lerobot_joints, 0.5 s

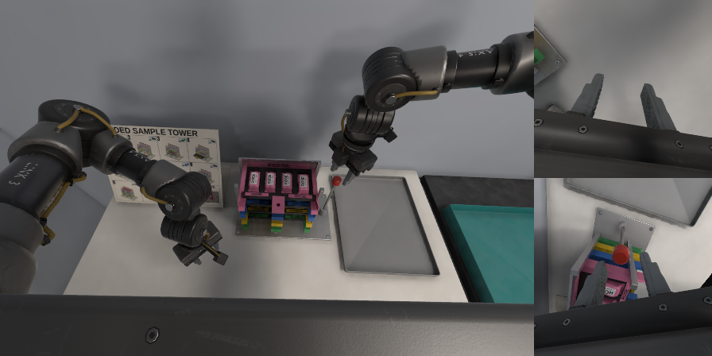R joints 101 28 -112 112 -71 2 55, 481 -199 265, 0 0 -100, -88 -47 0, 44. L joints 76 21 -121 130 -70 -33 60, 299 180 113, 0 0 -100, -69 73 0, 51. Torso joints 938. Base. Head 1 56. Camera 121 2 772, 56 1 -83, 2 -100 0
{"right_j1.pos": 100.7, "right_j2.pos": 27.8, "right_j3.pos": -112.1, "right_j4.pos": 111.8, "right_j5.pos": -70.8, "right_j6.pos": 2.4, "right_j7.pos": 54.6, "right_grip.pos": 40, "left_j1.pos": 76.2, "left_j2.pos": 20.8, "left_j3.pos": -120.9, "left_j4.pos": 130.2, "left_j5.pos": -69.9, "left_j6.pos": -32.5, "left_j7.pos": 60.5, "left_grip.pos": 46, "t1.pos": 938.0, "forward.pos": 0.0, "left.pos": 0.0, "turn_left.pos": 0.0, "pan.pos": 1.0, "tilt.pos": 55.9}

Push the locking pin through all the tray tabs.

{"right_j1.pos": 96.5, "right_j2.pos": 27.3, "right_j3.pos": -113.3, "right_j4.pos": 109.3, "right_j5.pos": -68.9, "right_j6.pos": -1.2, "right_j7.pos": 52.6, "right_grip.pos": 40, "left_j1.pos": 76.2, "left_j2.pos": 20.8, "left_j3.pos": -120.9, "left_j4.pos": 130.2, "left_j5.pos": -69.9, "left_j6.pos": -32.6, "left_j7.pos": 60.5, "left_grip.pos": 46, "t1.pos": 938.0, "forward.pos": 0.1, "left.pos": 0.0, "turn_left.pos": 0.0, "pan.pos": 0.9, "tilt.pos": 55.9}
